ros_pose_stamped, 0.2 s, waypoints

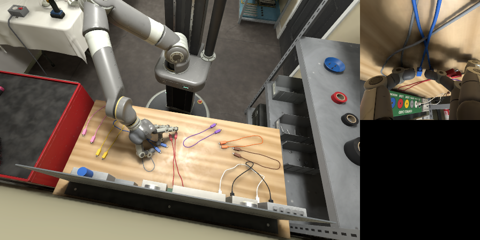R 532 57 862, 12 48 -87, -94 35 6, 19, tips 0 -22 158, 30 118 163, 0 20 160, -30 125 157. Base. Camera 760 216 1666, -45 -11 -89, -30 95 3
pose: {position: {x: 0.5321, y: 0.0567, z: 0.8624}, orientation: {x: -0.546, y: 0.798, z: 0.171, w: 0.192}}
gripper: {position: 0.0194}
thumb: {thumb_x: 0.0000, thumb_y: -0.0224, thumb_z: 0.1581}
index: {index_x: 0.0303, index_y: 0.1180, index_z: 0.1626}
middle: {middle_x: 0.0000, middle_y: 0.0202, middle_z: 0.1598}
ring: {ring_x: -0.0303, ring_y: 0.1250, ring_z: 0.1567}
base: {forward: 0.0000, left: 0.0000, turn_left: 0.000}

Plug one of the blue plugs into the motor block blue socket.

pose: {position: {x: 0.5334, y: 0.0607, z: 0.8583}, orientation: {x: -0.530, y: 0.808, z: 0.162, w: 0.203}}
gripper: {position: 0.0199}
thumb: {thumb_x: 0.0000, thumb_y: -0.0225, thumb_z: 0.1582}
index: {index_x: 0.0303, index_y: 0.1240, index_z: 0.1556}
middle: {middle_x: 0.0000, middle_y: 0.0202, middle_z: 0.1599}
ring: {ring_x: -0.0303, ring_y: 0.1244, ring_z: 0.1571}
base: {forward: 0.0002, left: 0.0000, turn_left: 0.000}
